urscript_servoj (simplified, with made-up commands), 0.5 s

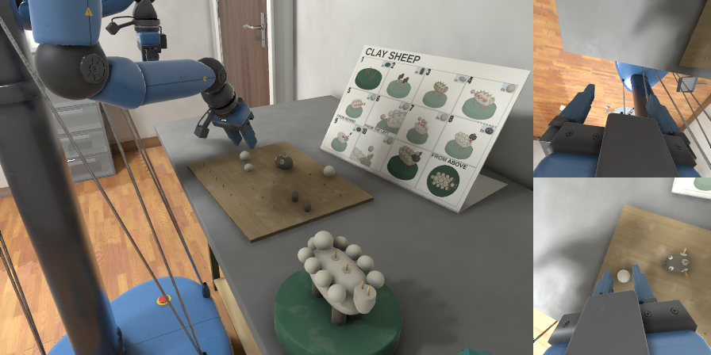R joints -37 -18 100 -2 -52 2, 358 -13 63, 41 28 -87, 58 -81 1, 37. L joints 0 -40 142 0 -106 0, 177 216 201, -7 0 -100, 0 -100 0, 94. Torso joints 831. Base. Camera 59 -916 454, 32 82 -47, 92 -38 -4
right: servoj([-0.6455, -0.3158, 1.7426, -0.0316, -0.9024, 0.0369])
right: rq_move(156)
left: servoj([-0.0045, -0.7019, 2.4811, -0.0036, -1.8502, 0.0055])
left: rq_move(0)
set_torso([0.831])
set_base([0.000, 0.000, 0.0000])

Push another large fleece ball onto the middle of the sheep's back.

right: servoj([-0.6417, -0.3131, 1.7321, -0.0194, -0.8922, 0.0306])
